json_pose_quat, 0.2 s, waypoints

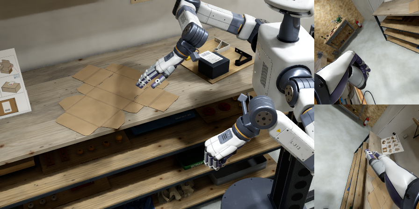R 517 61 298, 0 0 -100, 100 0 0, 32, tips 61 100 76, 26 142 99, 5 151 104, -17 142 101, -39 120 89. L 428 467 290, 0 0 -100, -100 0 0, 0, tips 21 -44 80, 17 -48 125, 6 -43 74, -10 -40 66, -22 -39 60. Base. Camera 671 1233 1121, -8 -79 -61, -99 12 -3
{"right": {"position": [0.517, 0.061, 0.298], "rotation": [0.000, -0.707, -0.707, 0.000], "gripper": 0.032, "thumb": [0.061, 0.100, 0.076], "index": [0.026, 0.142, 0.099], "middle": [0.005, 0.151, 0.104], "ring": [-0.017, 0.142, 0.101], "little": [-0.039, 0.120, 0.089]}, "left": {"position": [0.428, 0.467, 0.290], "rotation": [0.000, -0.707, 0.707, 0.000], "gripper": 0.000, "thumb": [0.021, -0.044, 0.080], "index": [0.017, -0.048, 0.125], "middle": [0.006, -0.043, 0.074], "ring": [-0.010, -0.040, 0.066], "little": [-0.022, -0.039, 0.060]}, "base": [0.000, 0.000, 0.000]}

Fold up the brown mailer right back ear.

{"right": {"position": [0.517, 0.061, 0.297], "gripper": 0.005, "thumb": [0.055, 0.086, 0.086], "index": [0.016, 0.096, 0.127], "middle": [0.004, 0.095, 0.126], "ring": [-0.015, 0.108, 0.120], "little": [-0.038, 0.107, 0.098]}, "left": {"position": [0.428, 0.468, 0.290], "thumb": [0.021, -0.045, 0.081], "index": [0.018, -0.048, 0.125], "middle": [0.007, -0.044, 0.075]}}
